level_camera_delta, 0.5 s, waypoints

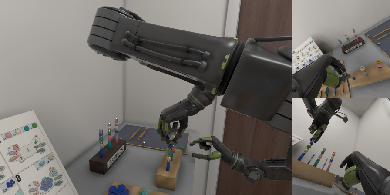R 200 344 650, -94 26 20, -21 -95 23, 15, tips 15 26 125, 15 68 125, 7 43 74, -10 40 66, -22 39 60. L 86 242 522, -3 100 5, 99 4 -13, 9, tips 15 -33 124, 24 -58 126, 6 -56 126, -10 -42 59, -21 -41 54. Base. Camera 404, 1 21 98, 100 -3 0

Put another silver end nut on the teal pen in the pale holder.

R500500500500500500499t500500500i500501501r500500500l500500500 L500499500500500500511t500504500i500494500m500491500r500500504l501502505 B500500500
